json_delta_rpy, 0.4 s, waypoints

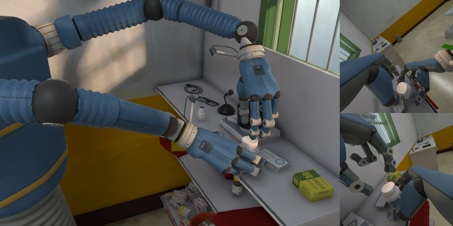R 837 317 53, 47 67 -57, 82 -57 0, 95, tips 26 14 198, 42 135 199, 11 135 200, -19 64 106. L 840 329 176, 3 0 -100, -57 82 -2, 76, tips 27 -24 198, 42 -126 200, 11 -125 200, -18 -65 106. Camera 968 -630 710, -36 81 -46, 92 40 -2

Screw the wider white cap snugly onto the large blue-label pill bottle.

{"right": {"position": {"x": -28.3, "y": -39.1, "z": 34.0}, "rotation": {"roll": -0.1, "pitch": 0.1, "yaw": 0.1}, "thumb": {"thumb_x": 0.5, "thumb_y": -0.5, "thumb_z": 0.5}, "index": {"index_x": 0.0, "index_y": -0.2, "index_z": 0.0}, "middle": {"middle_x": 0.0, "middle_y": 0.3, "middle_z": 0.0}, "ring": {"ring_x": -0.1, "ring_y": 0.1, "ring_z": -0.5}}, "left": {"position": {"x": -56.0, "y": 19.5, "z": 47.4}, "rotation": {"roll": -3.6, "pitch": -15.0, "yaw": 11.6}, "thumb": {"thumb_x": -0.1, "thumb_y": -0.1, "thumb_z": 0.0}, "index": {"index_x": 0.0, "index_y": 0.3, "index_z": 0.0}, "middle": {"middle_x": 0.0, "middle_y": -1.0, "middle_z": 0.0}, "ring": {"ring_x": 0.0, "ring_y": 0.1, "ring_z": -0.4}}}
